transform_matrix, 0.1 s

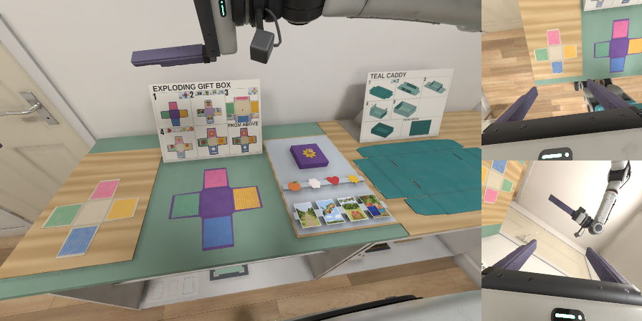R 470 107 488, 13 99 -9, -41 13 90, 128. L 393 381 352, 0 0 -100, 0 -100 0, 128. Base. Head -10 45. Camera 150 -14 504, 70 -12 -71, -17 -98 0
right matrix: -0.902 -0.413 0.130 0.470 0.082 0.132 0.988 0.107 -0.425 0.901 -0.086 0.488; gripper: 0.128
left matrix: 1.000 0.001 0.001 0.393 0.001 -1.000 0.000 0.381 0.001 0.000 -1.000 0.352; gripper: 0.128
base: 0.000 0.000 0.000
head: -0.175 0.786

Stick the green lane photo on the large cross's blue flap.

right matrix: -0.938 0.065 0.340 0.518 0.340 -0.016 0.940 0.079 0.066 0.998 -0.007 0.493
